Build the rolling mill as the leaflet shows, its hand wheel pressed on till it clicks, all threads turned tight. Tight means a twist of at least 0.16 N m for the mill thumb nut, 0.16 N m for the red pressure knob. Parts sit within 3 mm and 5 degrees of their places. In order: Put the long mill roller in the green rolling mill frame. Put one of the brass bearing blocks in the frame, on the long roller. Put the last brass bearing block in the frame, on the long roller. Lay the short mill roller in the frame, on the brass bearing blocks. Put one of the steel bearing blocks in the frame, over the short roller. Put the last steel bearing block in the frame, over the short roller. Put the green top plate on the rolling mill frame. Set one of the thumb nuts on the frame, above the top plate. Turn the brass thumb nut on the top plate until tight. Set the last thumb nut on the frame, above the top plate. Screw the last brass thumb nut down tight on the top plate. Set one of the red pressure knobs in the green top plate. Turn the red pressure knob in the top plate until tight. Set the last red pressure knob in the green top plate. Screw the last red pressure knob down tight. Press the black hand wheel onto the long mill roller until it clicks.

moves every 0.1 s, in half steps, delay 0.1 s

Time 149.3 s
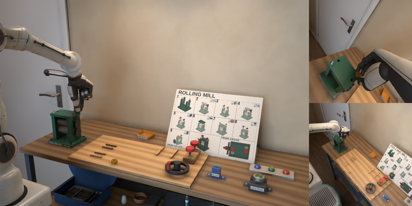C516 R404607595500600501505499600009t513551675i534585678m509578675r485561580l469559573e373512470

R490496497498528499500
R491496500500520500500t515515496i497489496
R493498501501512498500t502506499i499496499
Rt496501499i501500500m500499499
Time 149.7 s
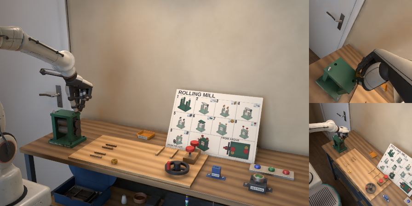C516 R404607595500600501523499597011t516550675i534586678m508578675r485561580l469559573e371511467

R495498502t497500499i500501500m501500499
R496498500498500499500t499500499i500502500m501501499
Rt500499500i500503500m501502500
Rt502495500i500506500m500508501r500499502l500499502
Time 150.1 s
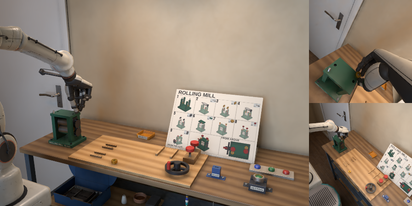C516 R404607595500600501525499597013t513548675i534587678m508579675r485561580l469559573e371511467

Rt505490501i500507500m500515502r500500505l500500504
Rt507491502m500517503r500498505l501497507
Ri500502500r501496506l501499504
Rt503499501m501502501r500497506l502496505
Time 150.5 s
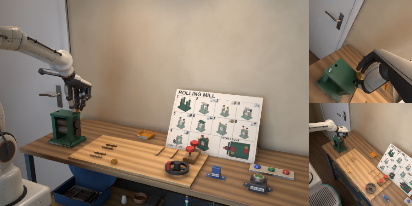C516 R403606595500600501525499597034t519539676i534594678m508595677r486559585l469557578e371511467

Rt502500500r500498505l501498504
Rm500497500l501498504
Rr500500503
Rr500500503l500501502
R501496498
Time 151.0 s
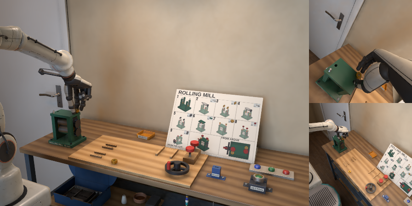C516 R403606595500600501524499597034t521539677i534594678m509594678r486556591l470555583e371511467

R501482498r500501502
R502466496t500498500i500502500m500503500
R507454490
R517452479500498500500t500498500
